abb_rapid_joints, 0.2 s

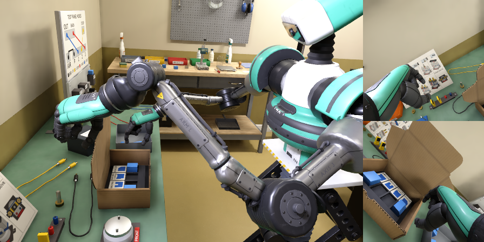R joints 21 50 -25 117 28 -58 29, 529 -224 108, 27 0 -96, 94 21 26, 30, tips 15 15 125, 15 78 125, 6 44 74, -10 40 66, -21 39 59. L joints 60 25 -25 90 36 -79 25, 649 157 307, 24 -21 -95, -96 6 -26, 17, tips 15 -25 124, 15 -69 125, 6 -44 74, -10 -40 66, -21 -39 60. Torso joints 314. Base. Camera 519 680 570, -16 -91 -38, -99 15 6
T_ROB_R: MoveAbsJ [20.7,50.5,-25.2,117.1,28.2,-57.9,29.4], vmax, fine, tool0;
T_ROB_R: g_MoveTo 30.4;
T_ROB_R: Set_thumb [15.3,15.2,124.6];
T_ROB_R: Set_index [15.3,77.7,125.3];
T_ROB_R: Set_middle [6.2,43.5,74.1];
T_ROB_R: Set_ring [-10.2,40.3,65.8];
T_ROB_R: Set_little [-21.3,39.5,59.1];
T_ROB_L: MoveAbsJ [60.1,24.5,-24.6,89.6,35.6,-79.4,25.0], vmax, fine, tool0;
T_ROB_L: g_MoveTo 16.9;
T_ROB_L: Set_thumb [15.0,-24.5,124.3];
T_ROB_L: Set_index [15.1,-69.1,125.0];
T_ROB_L: Set_middle [6.1,-43.8,74.5];
T_ROB_L: Set_ring [-9.9,-39.9,66.4];
T_ROB_L: Set_little [-21.5,-39.0,60.0];
Set_torso [314.1];
Set_base [0.0,0.0,0.0];

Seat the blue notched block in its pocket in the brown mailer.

T_ROB_R: MoveAbsJ [21.3,58.6,-22.7,112.4,45.0,-55.4,18.5], vmax, fine, tool0;
T_ROB_R: g_MoveTo 30.2;
T_ROB_R: Set_thumb [15.2,15.5,124.5];
T_ROB_R: Set_index [16.0,77.5,125.3];
T_ROB_R: Set_middle [6.2,43.7,73.7];
T_ROB_R: Set_ring [-10.4,40.2,65.5];
T_ROB_R: Set_little [-20.9,39.5,59.1];
T_ROB_L: g_MoveTo 16.6;
T_ROB_L: Set_thumb [15.3,-24.9,124.0];
T_ROB_L: Set_index [14.9,-69.3,125.0];
T_ROB_L: Set_middle [6.0,-43.8,74.7];
T_ROB_L: Set_ring [-9.9,-40.0,66.3];
T_ROB_L: Set_little [-21.5,-39.0,59.5];
